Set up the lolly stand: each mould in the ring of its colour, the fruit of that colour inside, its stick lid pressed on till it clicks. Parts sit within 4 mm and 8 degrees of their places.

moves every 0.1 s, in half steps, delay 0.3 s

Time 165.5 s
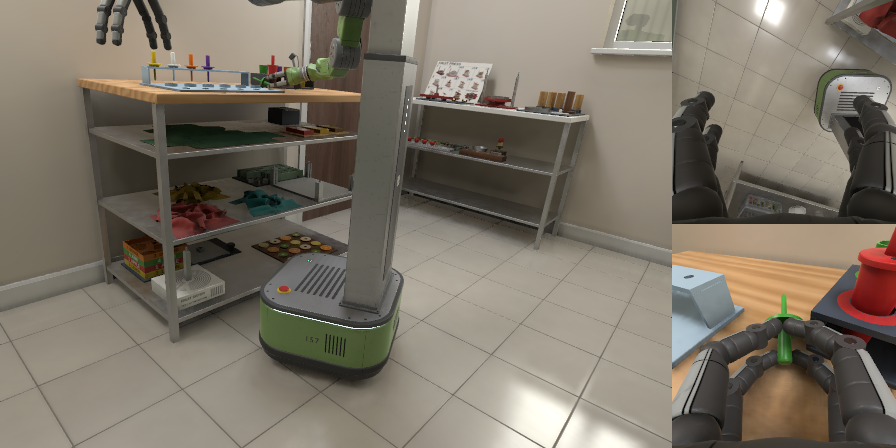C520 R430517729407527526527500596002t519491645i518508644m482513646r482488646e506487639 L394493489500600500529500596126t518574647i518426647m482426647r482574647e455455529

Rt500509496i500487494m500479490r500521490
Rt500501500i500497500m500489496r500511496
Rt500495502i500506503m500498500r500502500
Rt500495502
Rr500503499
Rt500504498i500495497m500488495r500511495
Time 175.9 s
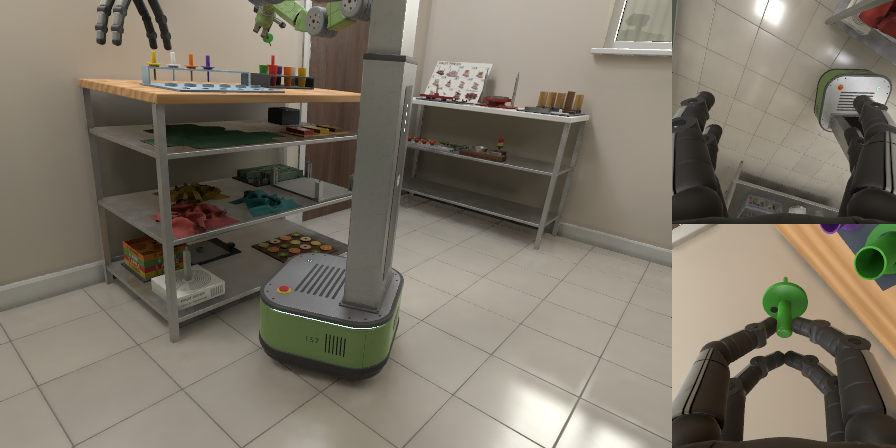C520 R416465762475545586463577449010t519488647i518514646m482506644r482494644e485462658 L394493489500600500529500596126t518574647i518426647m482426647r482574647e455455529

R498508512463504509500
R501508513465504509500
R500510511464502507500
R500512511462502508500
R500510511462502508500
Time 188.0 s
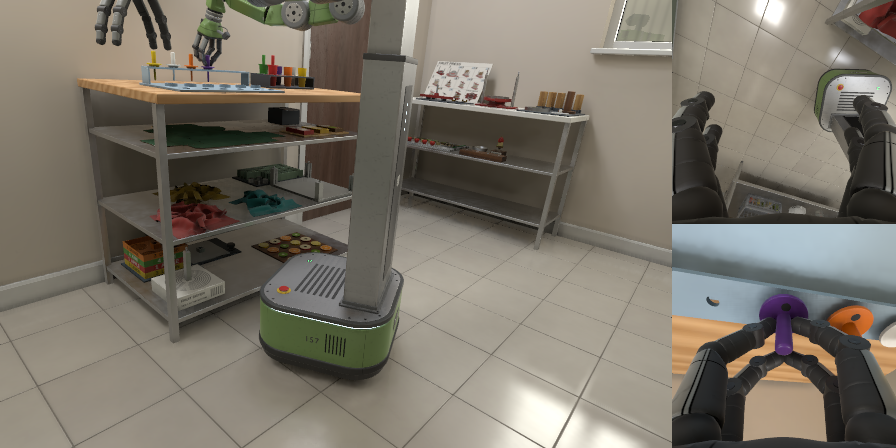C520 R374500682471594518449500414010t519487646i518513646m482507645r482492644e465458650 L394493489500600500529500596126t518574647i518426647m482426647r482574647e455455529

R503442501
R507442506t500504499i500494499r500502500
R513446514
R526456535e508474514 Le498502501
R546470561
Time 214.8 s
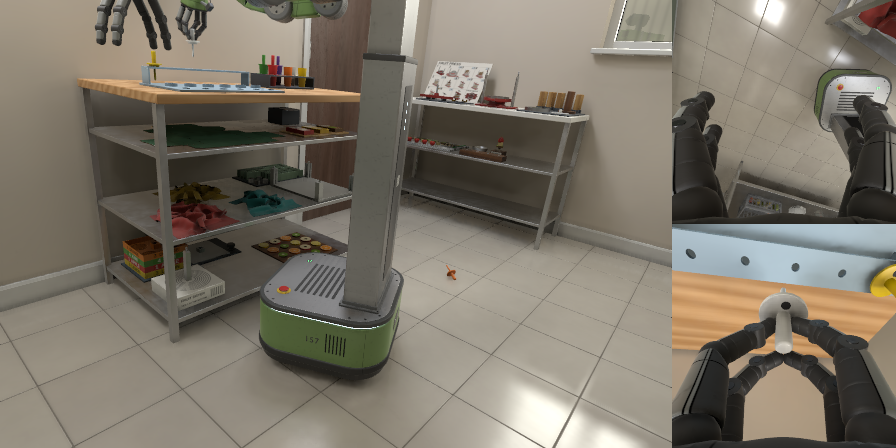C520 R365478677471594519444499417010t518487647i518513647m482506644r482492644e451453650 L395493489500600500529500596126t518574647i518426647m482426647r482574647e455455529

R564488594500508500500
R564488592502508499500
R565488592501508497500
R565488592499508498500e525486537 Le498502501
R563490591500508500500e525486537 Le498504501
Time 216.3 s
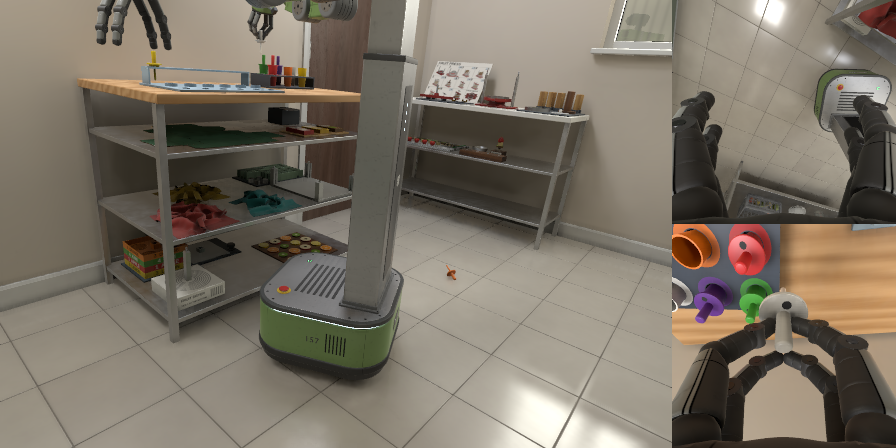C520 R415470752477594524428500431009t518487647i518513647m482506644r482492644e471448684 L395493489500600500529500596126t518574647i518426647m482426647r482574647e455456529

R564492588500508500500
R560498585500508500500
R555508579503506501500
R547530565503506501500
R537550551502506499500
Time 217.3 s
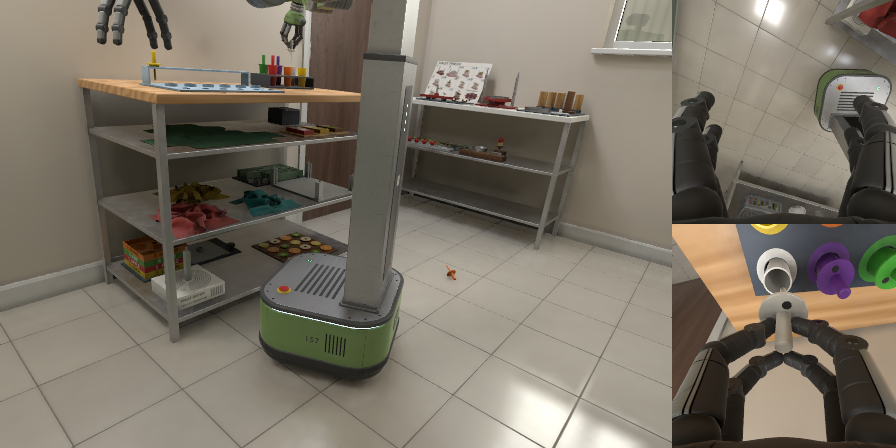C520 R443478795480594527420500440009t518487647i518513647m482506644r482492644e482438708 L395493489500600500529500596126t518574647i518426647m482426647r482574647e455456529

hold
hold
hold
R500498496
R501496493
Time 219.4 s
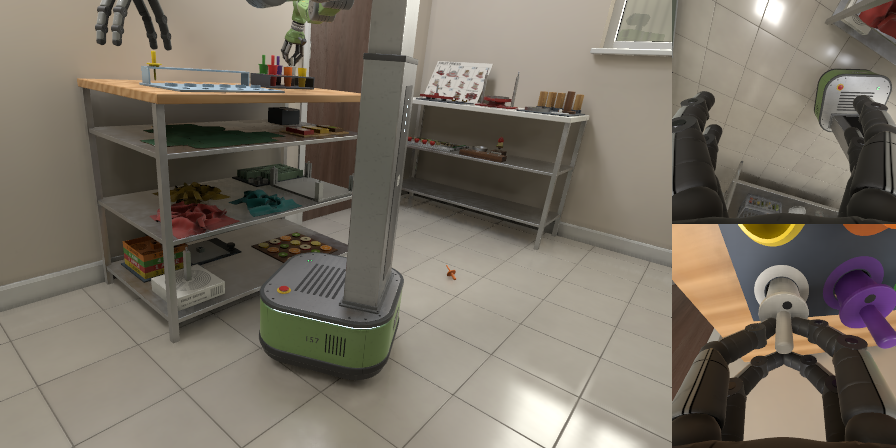C520 R444495795479593529420500440007t518489646i518512646m482504643r482494644e482445706 L395493488500600500529500596126t518574647i518426647m482426647r482574647e455456529

R504528498t500514494i500479490m500486493r500514493
R504518498t500505498i500492497m500495498r500505498
R503508501t500499500i500500501m500501500r500499500
R502498499t500498500i500501500m500501500r500499500
R504494498t500498500i500502500m500502500r500498500
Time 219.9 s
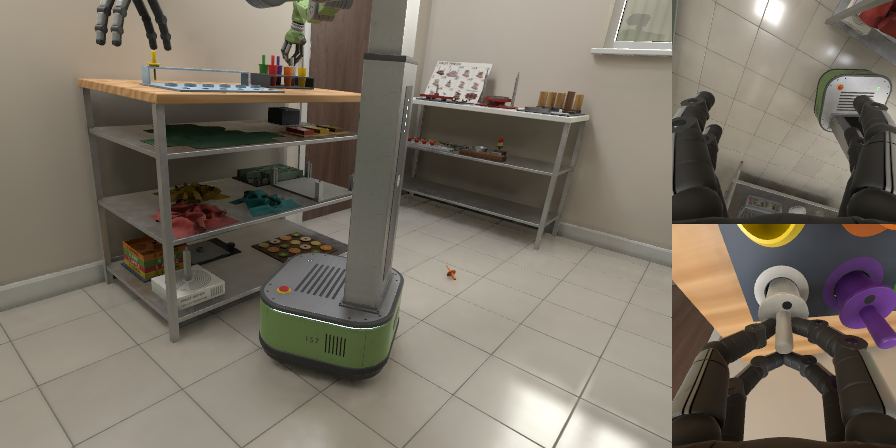C520 R444495795479594528420500440007t518489646i518512646m482505644r482494644e482445706 L395493488500600500529500596126t518574647i518426647m482426647r482574647e455456529

R504488498t500498500i500503500m500502500r500498500
R503470497t500495500i500506500m500507500r500494500
R502452495t500495500m500509501r500492501
R499440494m500510502r500492502
R494438487r500494502
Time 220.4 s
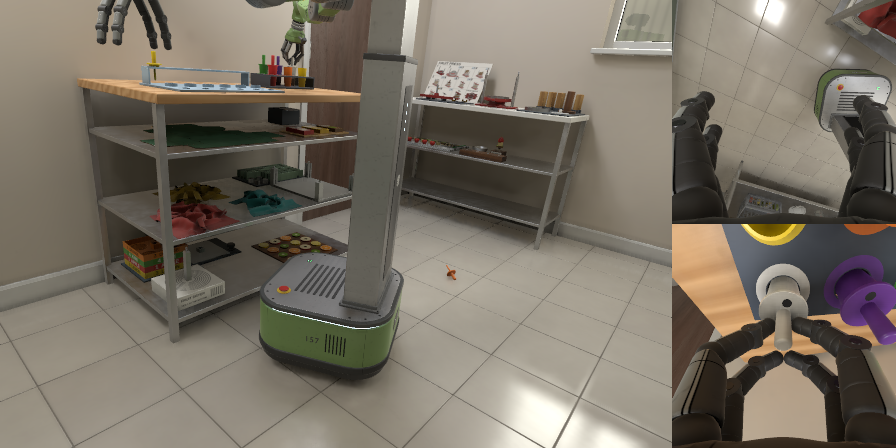C520 R444494796479594527420500440014t518485647i518515646m482508644r482491644e483445706 L394493489500600500529500596126t518574647i518426647m482426647r482574647e455456529

R480450467500496500500r500496501
R463466444499492498500m500502501
R449482426500488500500
R441496414500486500500
R438502407498486501500m500501500
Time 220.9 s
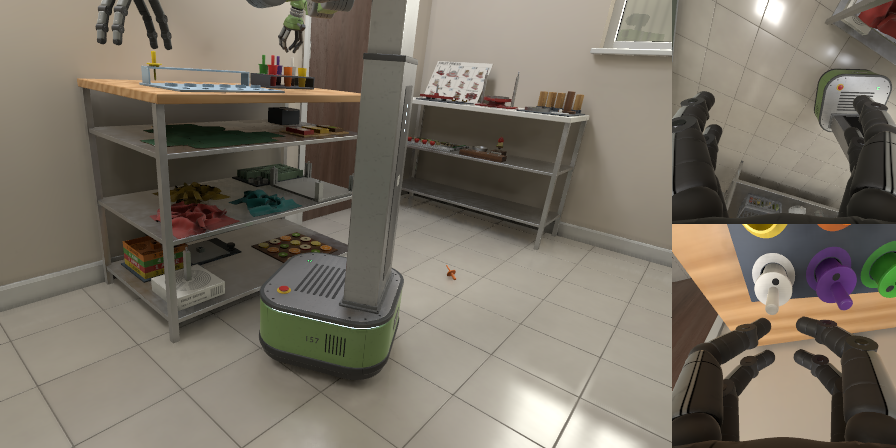C520 R441480791479594528421500439023t518481647i518520647m482518646r482482646e481442705 L395493489500600500529500596126t518574647i518426647m482426647r482574647e455456529

R438502407498486501500
R439504409500486500500
R440504410499486498500
R440504410497486499500
R440504410498488501500
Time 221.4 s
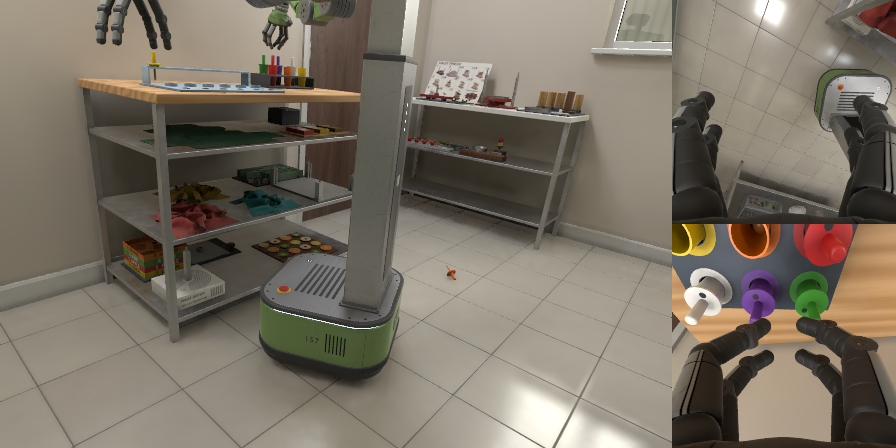C520 R425479768476594525429500430023t518481647i518520647m482519646r482481646e476450692 L395493489500600500529500596126t518574647i518426647m482426647r482574647e455456529

R440504410498488501500
R440502410498486501500
R443502411500486500500
R442504410500486500500
R440504410498486501500
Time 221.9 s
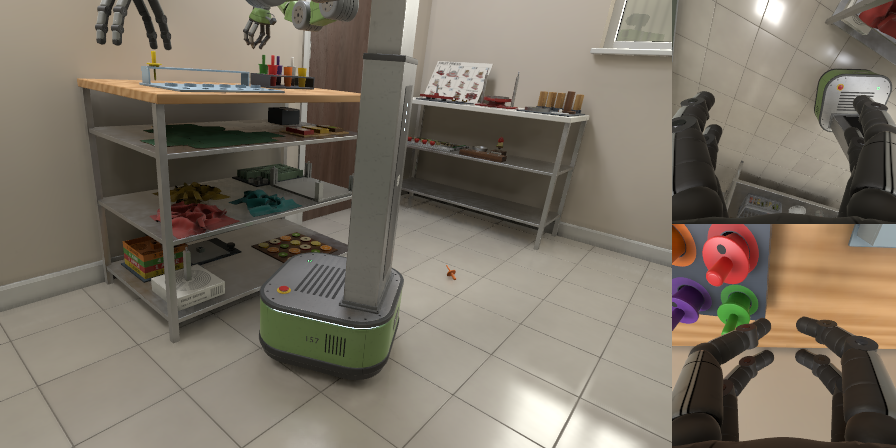C520 R408480744473594522438500422023t518481647i518520647m482519646r482481646e471456680 L394493489500600500529500596126t518574647i518426647m482426647r482574647e455456529

R441504412498486501500
R441504412498486501500
R440504410500488500500
R441502412500488500500
R441502412498486501500
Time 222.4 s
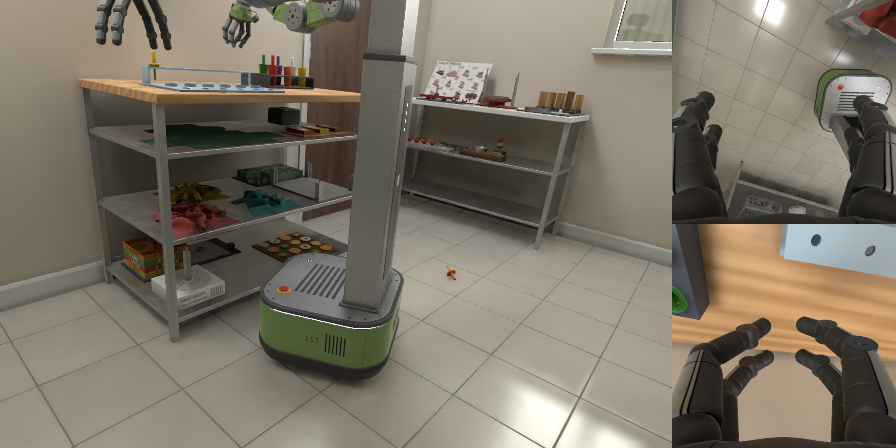C520 R392482720471594518448500414023t518481647i518520647m482519646r482481646e466459669 L394493489500600500529500596126t518574647i518426647m482426647r482574647e455456529

R441502412498486501500
R441504412499486503500
R443502411501486502500
R443502411500486500500
R441502412498486501500
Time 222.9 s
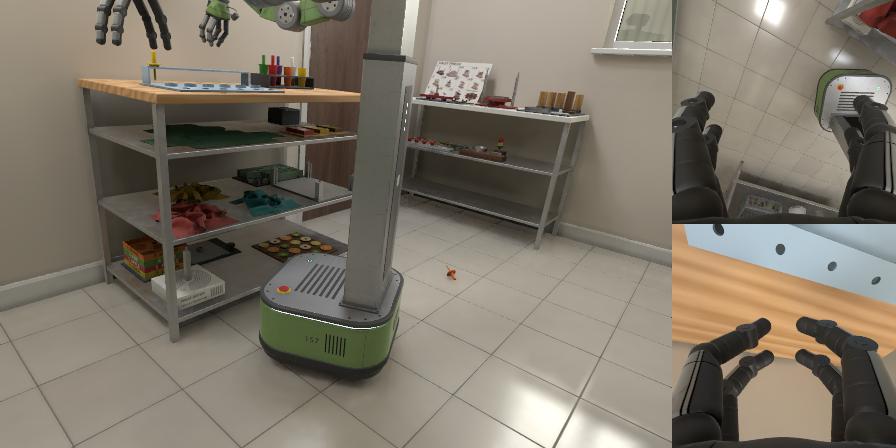C520 R375483695469594514459501409023t518481647i518520647m482519646r482481646e458459660 L394493489500600500529500596126t518574647i518426647m482426647r482574647e455456529

R441504412498488501500
R441502414499488503500
R443502413499486503500
R443502413501486502500
R441502414501486502500
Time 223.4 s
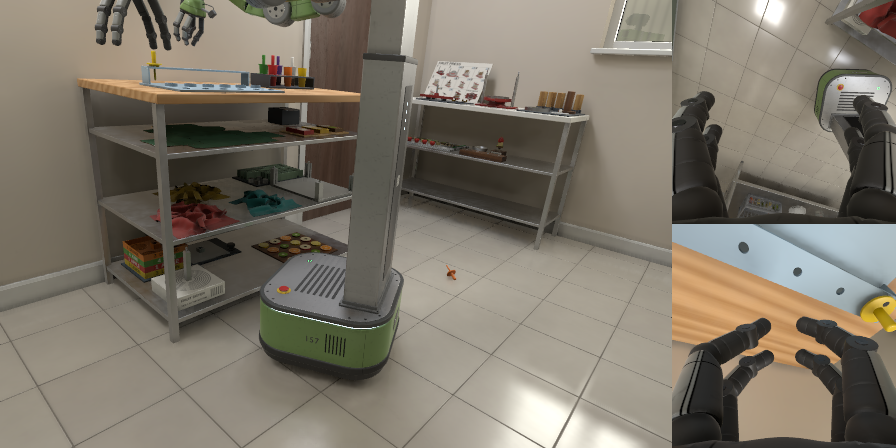C520 R358484671468594511470501405023t518481647i518520647m482519646r482481646e449456651 L394493489500600500529500596126t518574647i518426647m482426647r482574647e455456529

R443504418498488501500
R451508425498488501500
R465518448499490503500
R480524469
R493516488
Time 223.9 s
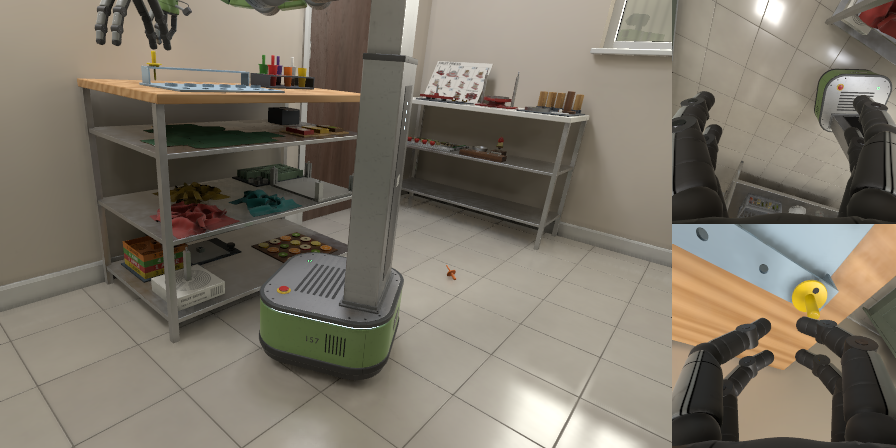C520 R341486646467594506483500401023t518481647i518520647m482519646r482481646e437447640 L394493488500600500529500596126t518574647i518426647m482426647r482574647e455456529

hold
hold
hold
hold
hold
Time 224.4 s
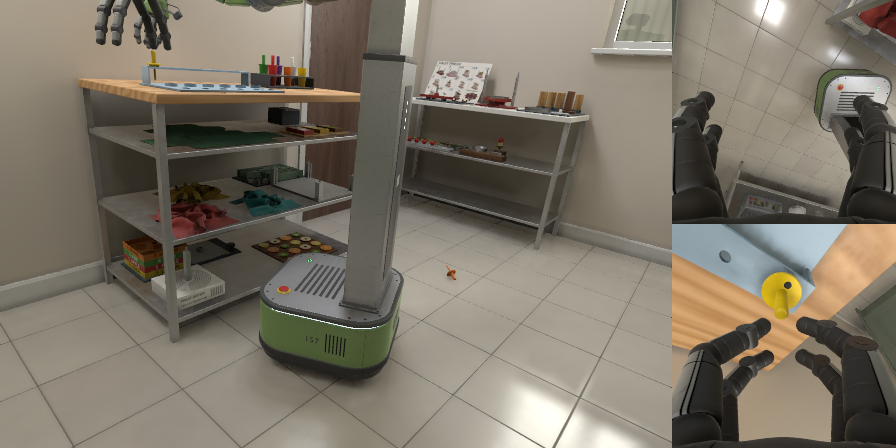C520 R338489641466594505485500401023t518481647i518520647m482519646r482481646e435447638 L394493489500600500529500596126t518574647i518426647m482426647r482574647e455456529

R503500503
R507500506
hold
R503498503
hold
hold
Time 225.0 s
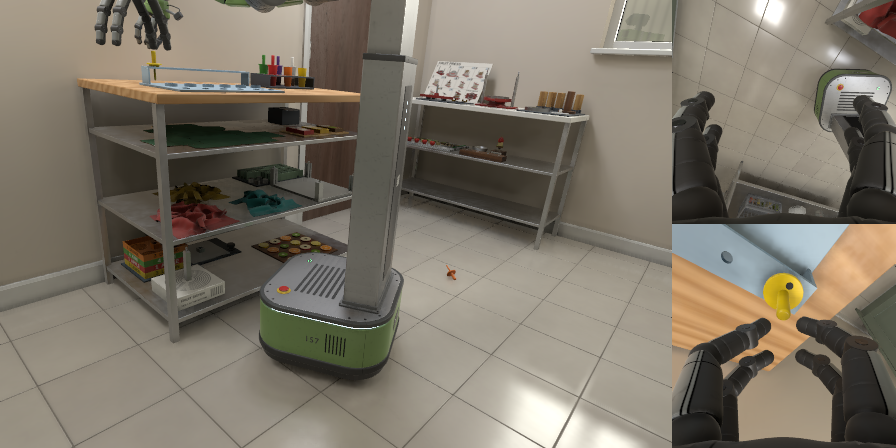C520 R338490642466594505485500401023t518481647i518520647m482519646r482481646e436447638 L394493489500600500529500596126t518574647i518426647m482426647r482574647e455456529

R503522501t500504500i500496500m500496500r500503500
R502544499t500505500i500495500m500495500r500504500
R502552499
R503542501t500505500i500495500m500495500r500504500
R503524503t500505500i500495500m500495500r500504500
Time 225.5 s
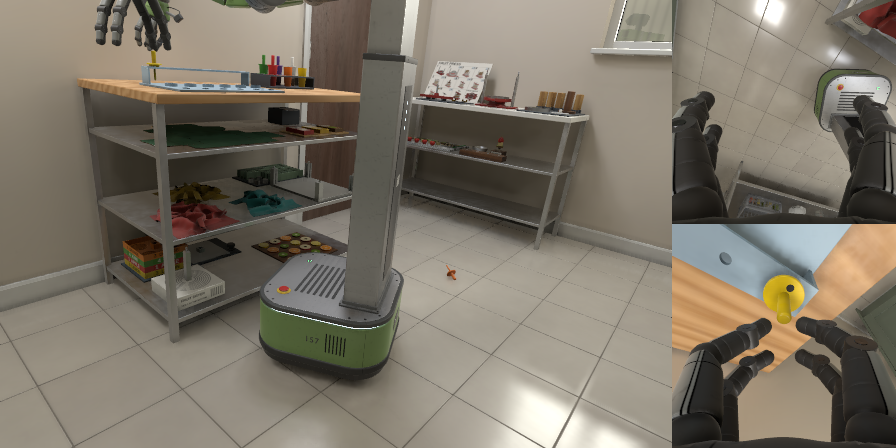C520 R338493642466594505485500401020t518482647i518518647m482518646r482482646e436448638 L394493488500600500529500596126t518574647i518426647m482426647r482574647e455456529

R504508500t500505500i500495500m500495500
Rt500499500i500501500r500504500
Rt500503498i500496498m500497499r500502499
R503502501t500507497i500491496m500494497r500506497
Rr500505498
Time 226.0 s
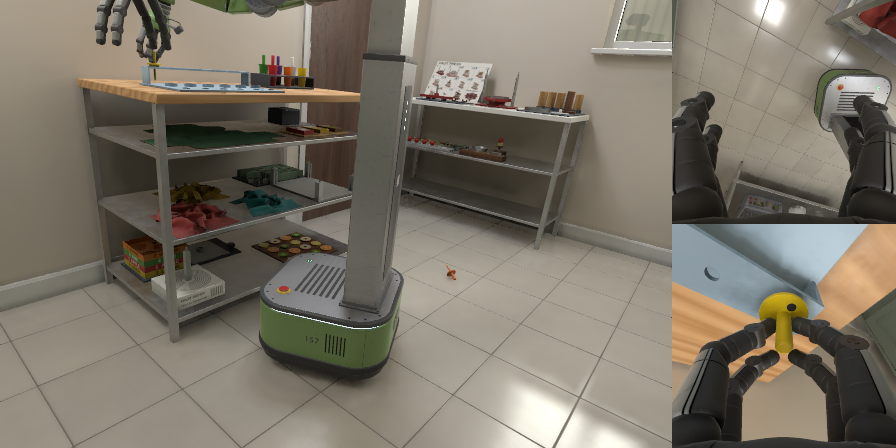C520 R338500642466594505485500401011t518487647i518514647m482511647r482488646e436451638 L395493489500600500529500596126t518574647i518426647m482426647r482574647e455456529

hold
hold
R503492503
R503482503
R501470502
R503464501
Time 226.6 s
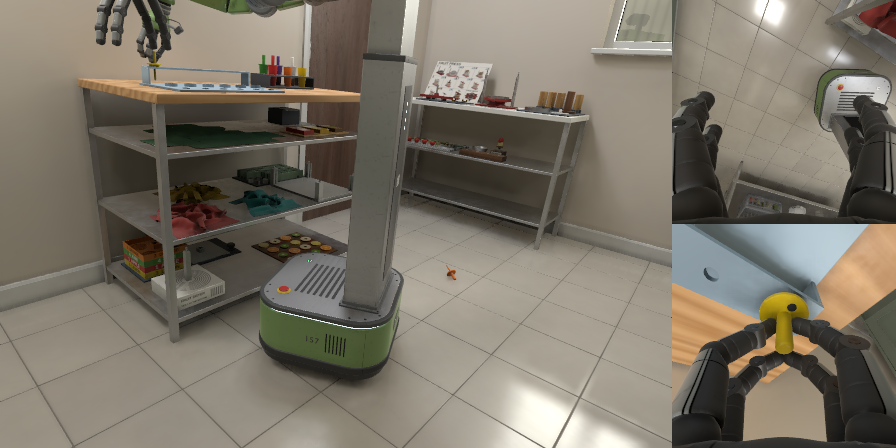C520 R338500641466594505485500401009t518488646i518513646m482506644r482492645e436451638 L394493489500600500529500596126t518574647i518426647m482426647r482574647e455456529

R503458501
R504454500
R503458501
R503464501
R503474501
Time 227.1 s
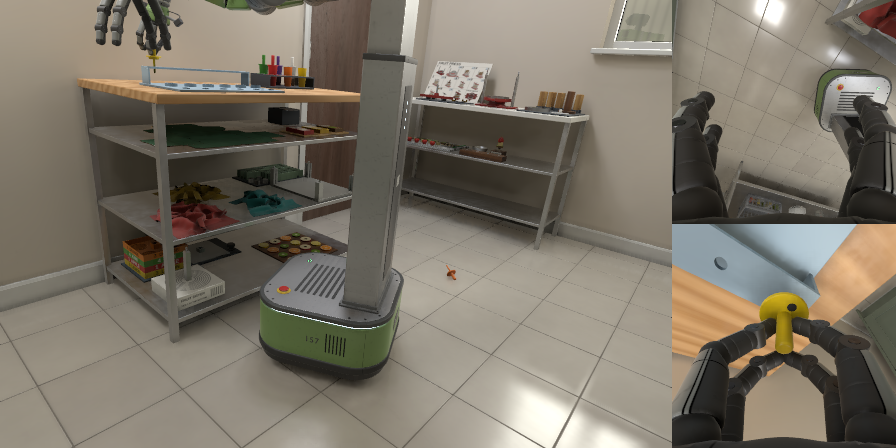C520 R338493642466594505485500401009t518488647i518513646m482506644r482492645e436448638 L394493489500600500529500596126t518574647i518426647m482426647r482574647e455456529

R503484501
R503492503
R503496503
hold
hold
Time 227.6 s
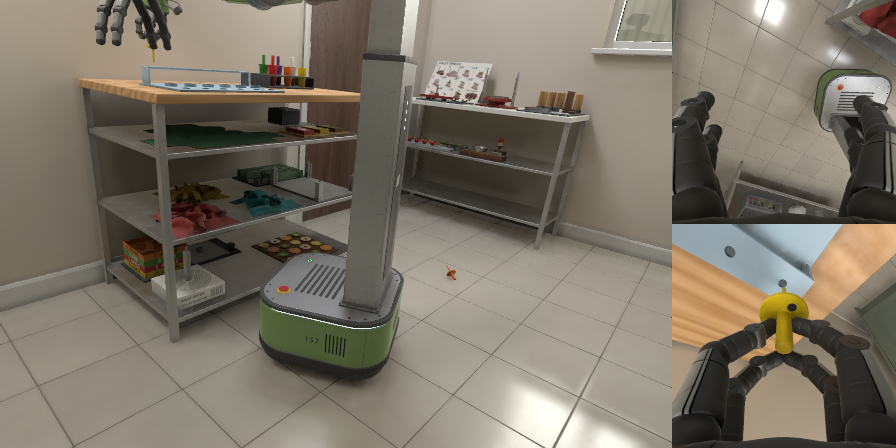C520 R338485641466594505485500401009t518488647i518513646m482506644r482492645e435445638 L394493489500600500529500596126t518574647i518426647m482426647r482574647e455456529

R514482512
R527470523500502500500
R548472545500504500500
R567484565500506500500
R578490575500506500500
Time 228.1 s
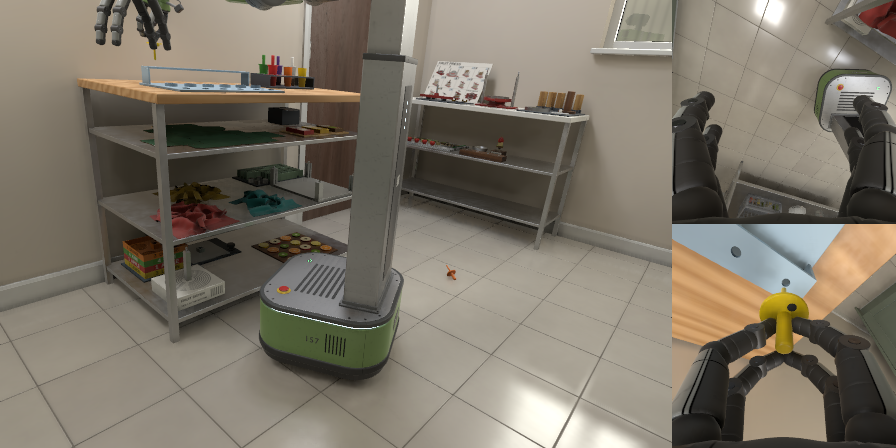C520 R340482644466594505484500401009t518488647i518513646m482506644r482492645e436446639 L394493488500600500529500596126t518574647i518426647m482426647r482574647e455456529

R580494579499506498500
R580498579499506498500
R578498580501508497500
R578498580501508497500
R578498580501508497500
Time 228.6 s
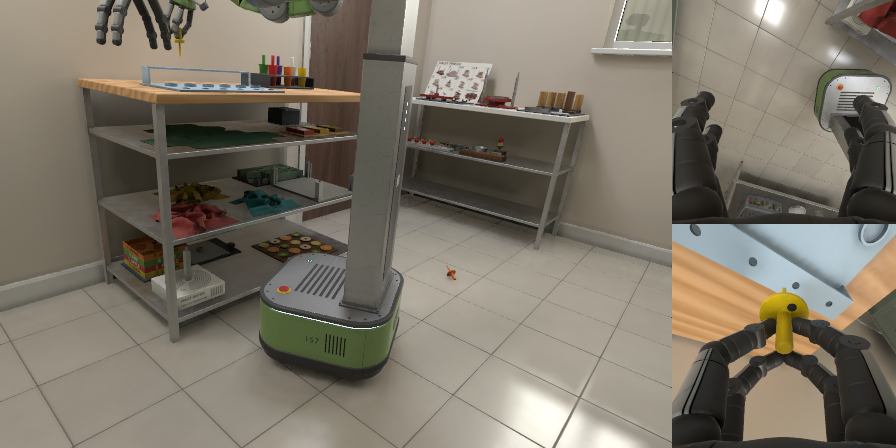C520 R359479663466594507479499402009t518488647i518513646m482506644r482492645e449455648 L395493489500600500529500596126t518574647i518426647m482426647r482574647e455456529

R578498582499506498500
R577496582500506500500
R577498584502508499500
R577498584501508497500
R577498582499508498500
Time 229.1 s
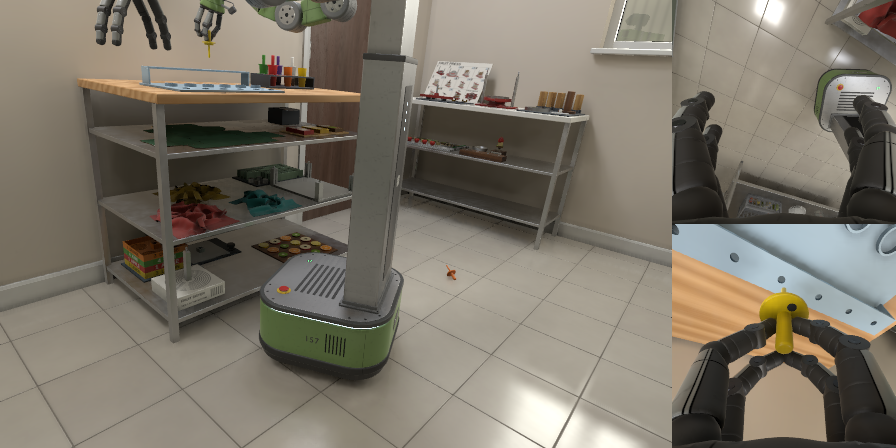C520 R377479682466594509474500403009t518488647i518513646m482506644r482492645e459460654 L394493489500600500529500596126t518574647i518426647m482426647r482574647e455456529

R574498581499506498500
R574496581502506499500
R575496583502508499500
R573496584499508498500
R572498582499508498500
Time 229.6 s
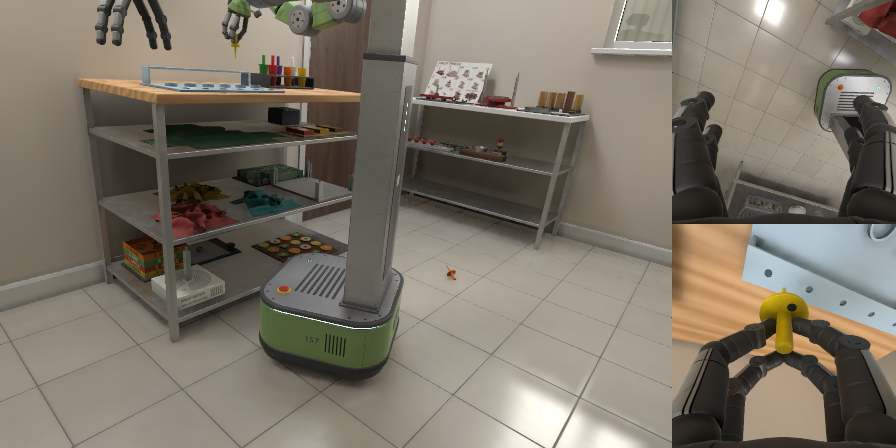C520 R399478707467594511467500406009t518488647i518513646m482506644r482492645e472462663 L394493489500600500529500596126t518574647i518426647m482426647r482574647e455456529

R570496583502508499500
R570496583502506499500
R570496583500506500500
R570496583500508500500
R571496585502508499500
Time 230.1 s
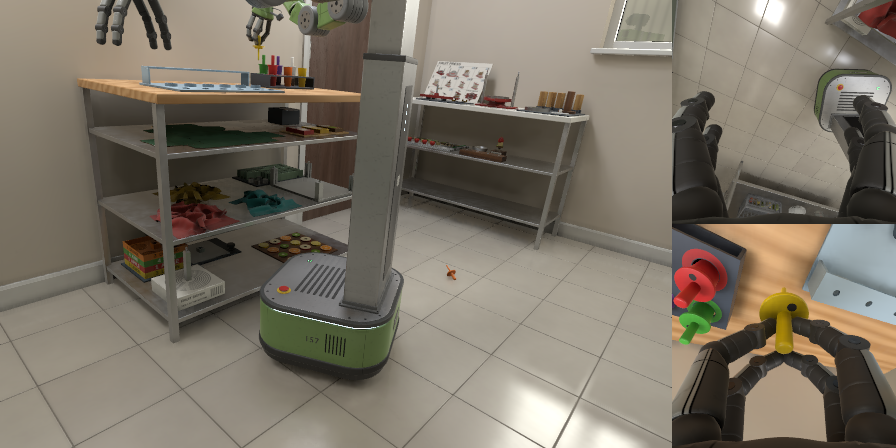C520 R418477729468594513461500408009t518488647i518513646m482506644r482492645e479460671 L395493489500600500529500596126t518574647i518426647m482426647r482574647e455456529

R570496583502506499500
R570496583502508499500
R569496584502508499500
R567496585502508499500
R567496585502508499500
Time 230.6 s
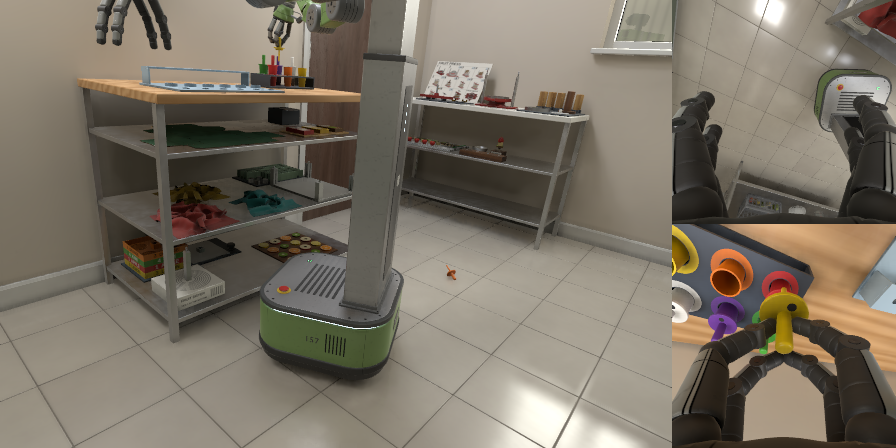C520 R434476750469594515456500410009t518488647i518513646m482506644r482492645e484457681 L395493489500600500529500596126t518574647i518426647m482426647r482574647e455456529

R565500581500506500500
R560506574500506500500i500492498
R544516553
R526522530503504501500
R512516512
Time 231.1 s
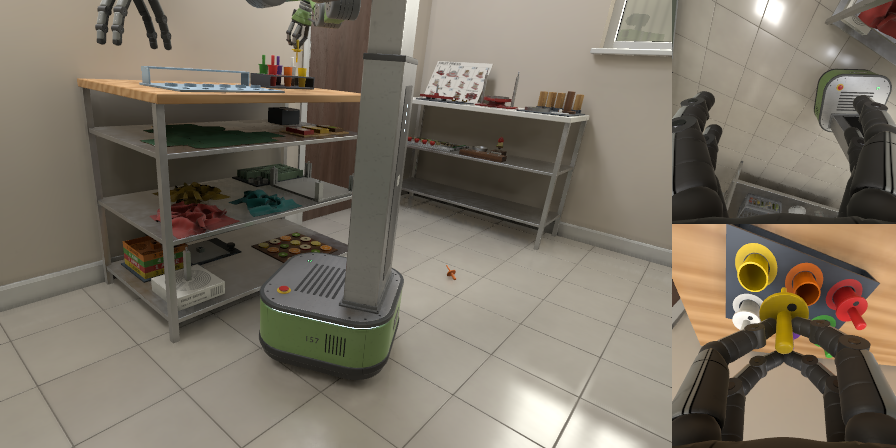C520 R452477773470594516450499413009t518488647i518513646m482506644r482492645e489451695 L395493489500600500529500596126t518574647i518426647m482426647r482574647e455456529

hold
R500496496502500499500
hold
R501502497t501507497i500489496m500496498r500504498
R499524498t501513494i500481491m500488494r500511494
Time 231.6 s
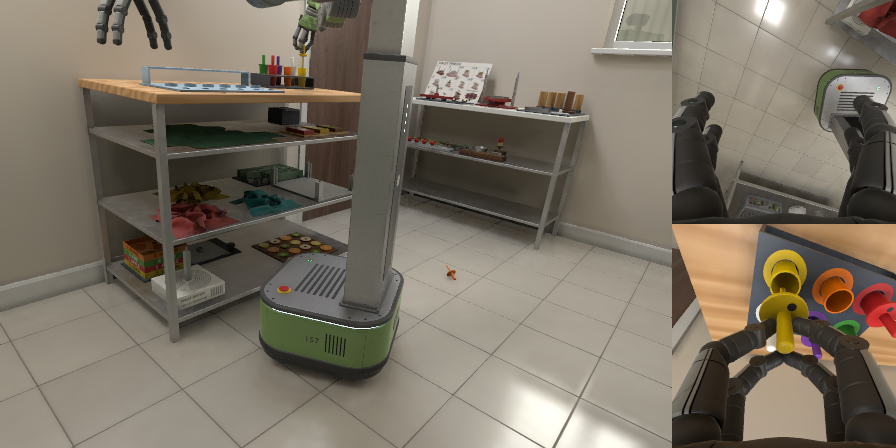C520 R457480780470594517448500414010t518488647i518514647m482506644r482492645e492450699 L395493489500600500529500596126t518574647i518426647m482426647r482574647e455456529

R498546496t500518491i500474487m500481490r500518490
R498554496
R499552498t500519491i500474487m500482490r500518491
R501542497t500518491
R501528497
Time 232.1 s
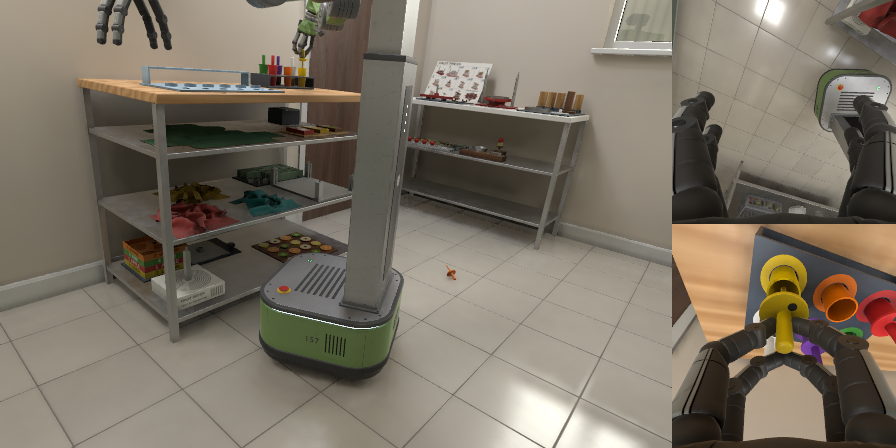C520 R456488779471594517449500414008t518489646i518513646m482504643r482494643e492454697 L395493489500600500529500596126t518574647i518426647m482426647r482574647e455456529

R501520497
R501524497
R501532497
R502538499
hold
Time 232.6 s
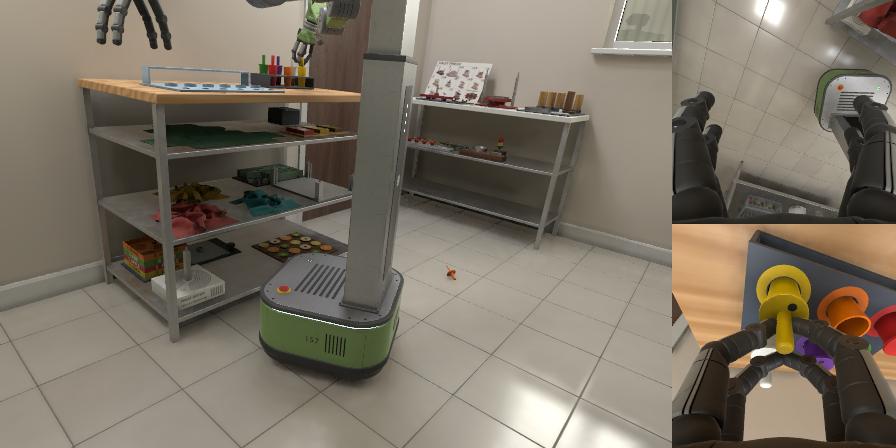C520 R456495779470594518449500414007t518489646i518513646m482504643r482494644e492457696 L395493489500600500529500596126t518574647i518426647m482426647r482574647e455456529

R502538499
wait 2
R502528499t500514494i500480491m500487493r500514493
R502518499t500505498i500493498m500495498r500505498
R502506499t500499500i500500501m500501500r500499500
R502498499t500498500i500501500m500501500
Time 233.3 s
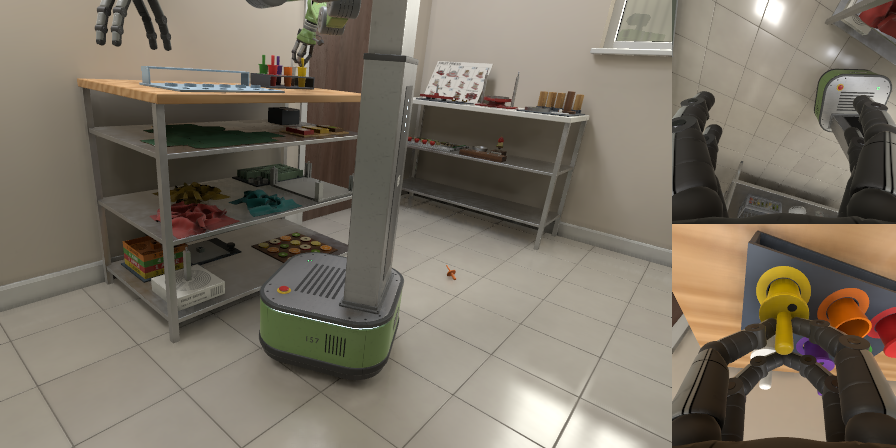C520 R456495779471594519448501414007t518489646i518513645m482504643r482494644e492458696 L395493488500600500529500596126t518574647i518426647m482426647r482574647e455456529

R502494499t500498500i500502500m500501500r500498500
R504488498t500498500i500503500m500502500r500498500
R503470497t500495500i500505500m500507500r500494500
R503452497t500495500i500505500m500510501r500492501
R509444496500502500500i500503500m500510502r500492502
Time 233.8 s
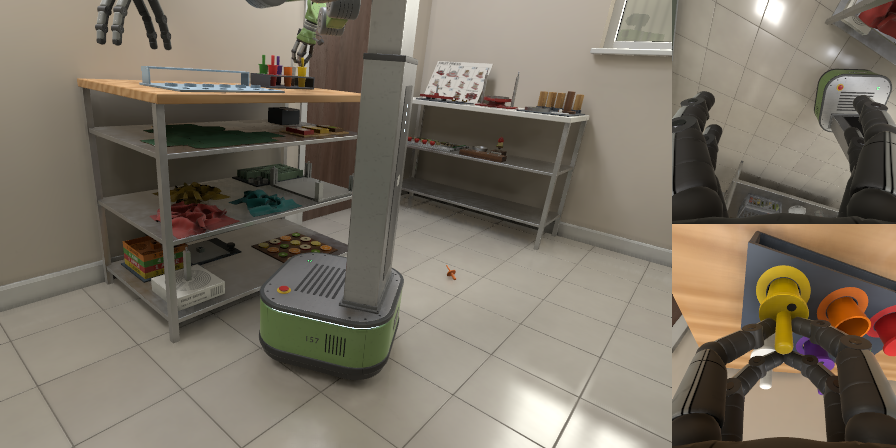C520 R456495779471594517449500414012t518486646i518514646m482506644r482492644e492457696 L394493489500600500529500596126t518574647i518426647m482426647r482574647e455456529

R524444494497508499500m500507502r500494502
R547450488495520498500i500500501m500504502
R569460483492532497500m500503501r500498501
R582472478490538498500
R587480474488538497500
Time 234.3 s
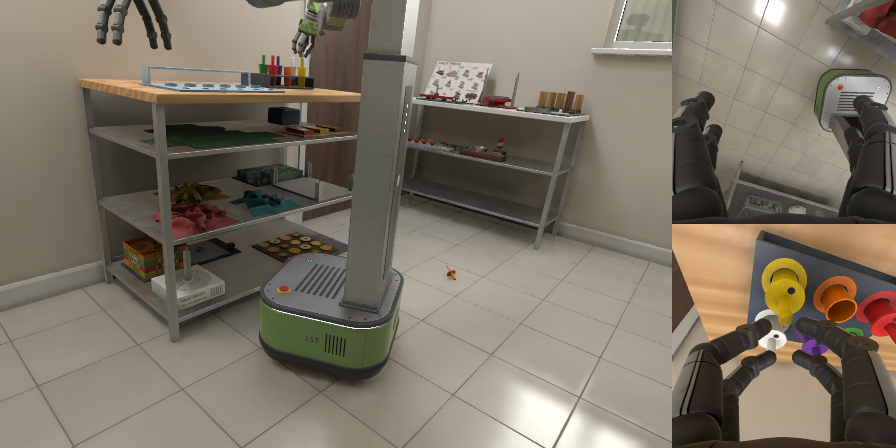C520 R459482778472594518445500417022t518481646i518519646m482517646r482483646e494452697 L395493489500600500529500596126t518574647i518426647m482426647r482574647e455456529

R588486471488538497500r500499500
R585492470489538496500
R586494467489538496500
R585496466489538496500
R585498464489538496500
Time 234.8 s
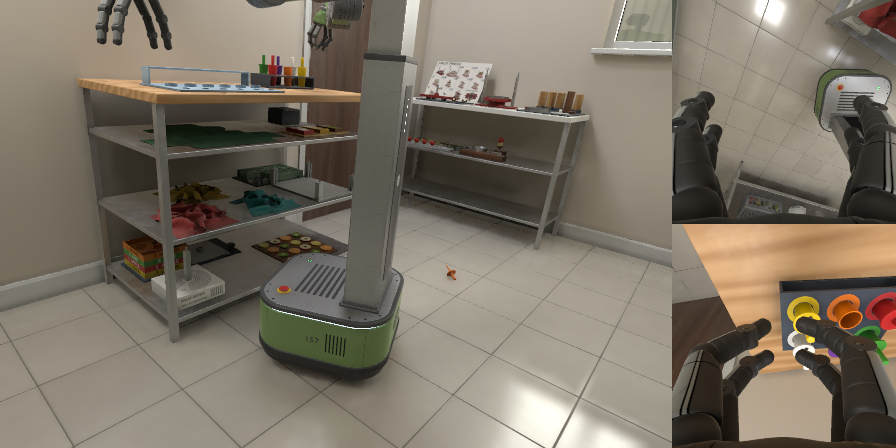C520 R479476773479596518422495438022t518481646i518519647m482519647r482481647e500452694 L395493489500600500529500596126t518574647i518426647m482426647r482574647e455456529

R584498462488538497500
R586498461488538497500
R585500459487538495500
R582502458489538494500
R580502457489536496500
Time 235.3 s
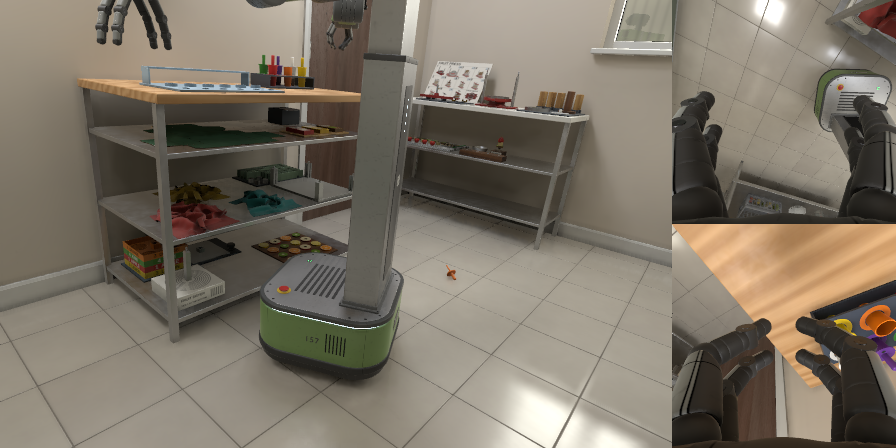C520 R504475763489598515404493472022t518481646i518519647m482520647r482481646e509450686 L395493489500600500529500596126t518574647i518426647m482426647r482574647e455456529

R581502455489536496500
R581502455489538496500
R578502454489538496500
R574502453489536496500
R561502461490530498500e515474480 Le500502500
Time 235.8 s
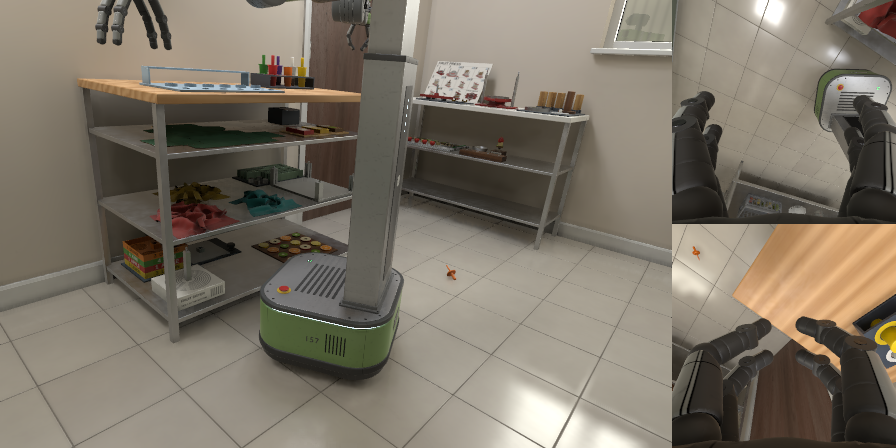C520 R524476753496600508400495504022t518481646i518519647m482520647r482481646e514447680 L395493489500600500529500596126t518574647i518426647m482426647r482574647e455456529

R546502471493522499500
R525502483497512497500
hold
hold
hold
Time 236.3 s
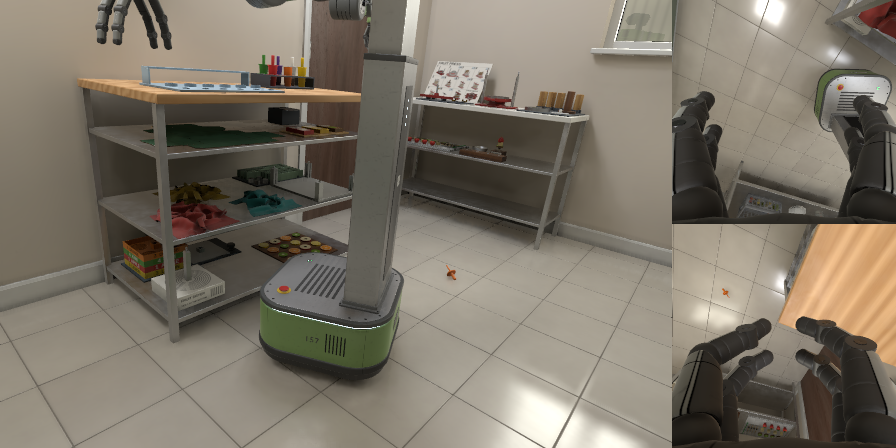C520 R541476743499600501406499533022t518481646i518519647m482520647r482481646e519441674 L395492489500600500529500596126t518574647i518426647m482426647r482574647e455456529

hold
hold
hold
R501498497
hold
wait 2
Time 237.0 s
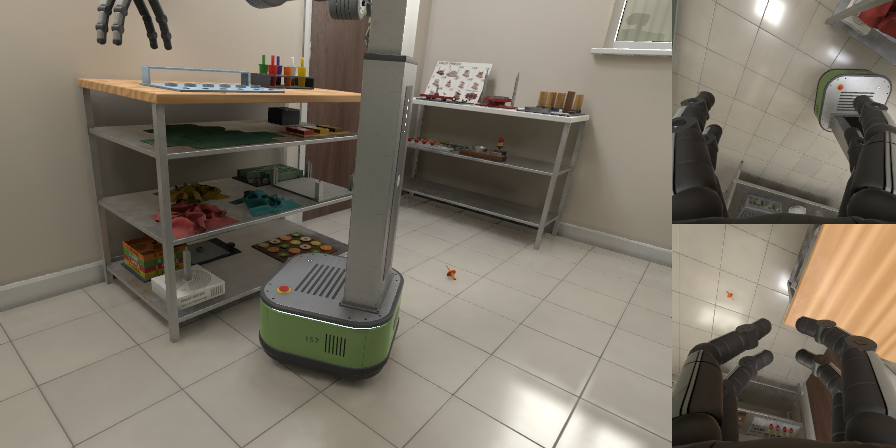C520 R542476742500600500406500535022t518481646i518519647m482520647r482481646e519441674 L395493489500600500529500596126t518574647i518426647m482426647r482574647e455456529

B498499498
B493495494
B484491487
B475486479
R512504502 B467481472
B460477466
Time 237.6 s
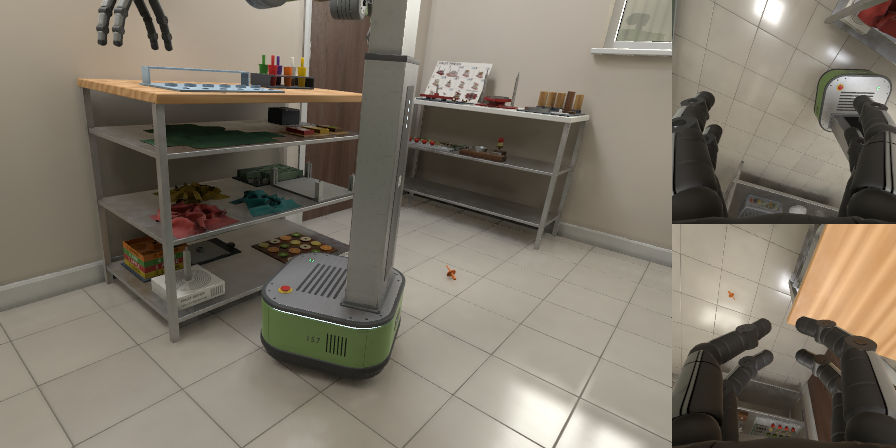C520 R545476742501600501407501536022t518481646i518519647m482520647r482481646e521441674 L395493491501600500530500595126t518574647i518426647m482426647r482574647e456456529

B454474461
B449471456
B445469453
B442468450
B440467449
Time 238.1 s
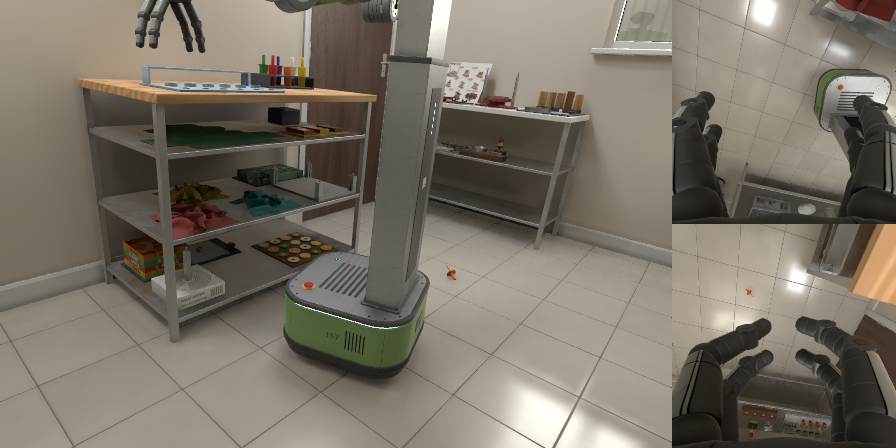C520 R594477740501600500412500548022t518481646i518519647m482520647r482481646e560442677 L410493513500600500543500590126t518574647i518426647m482426647r482574647e476456543

B439467448
B440467449
B442468450
B445470453
R497496497500500500500 B449472457
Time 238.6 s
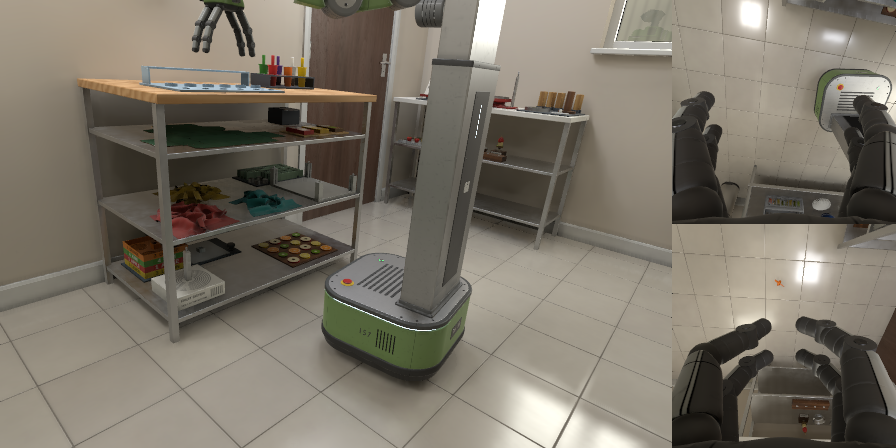C520 R658477728500600500423500564022t518481646i518519647m482520647r482481646e613441671 L435492539500600500559500580126t518574647i518426647m482426647r482574647e504456556

B455475462
B462478467
B470482473
B478487480
B486492488
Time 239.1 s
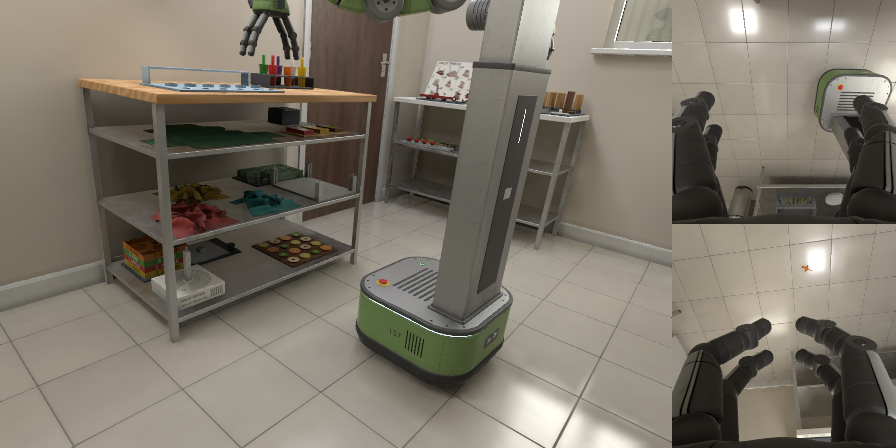C520 R705477710500600500433500574022t518481646i518519647m482520647r482481646e648441662 L456492555500600500570500571126t518574647i518426647m482426647r482574647e525456562

B493496495
hold
hold
hold
hold
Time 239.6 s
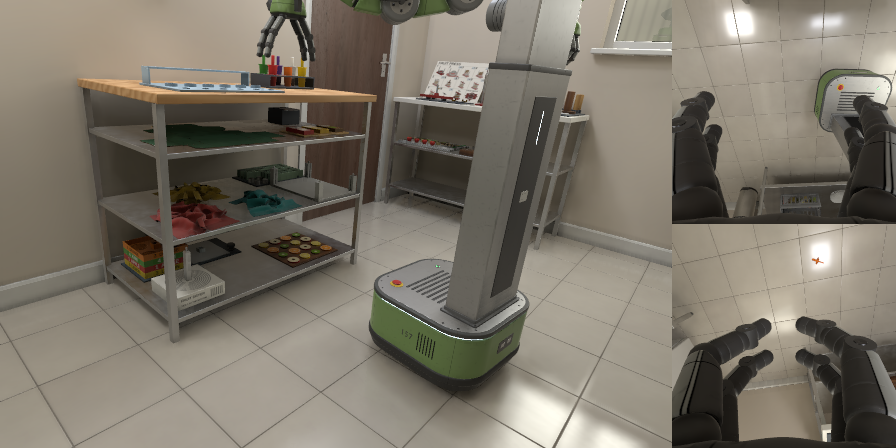C520 R721476702500600500437500578022t518481646i518519647m482520647r482481646e665441655 L465492560500600500574500567126t518574647i518426647m482426647r482574647e536456564

hold
hold
R501500497
hold
hold
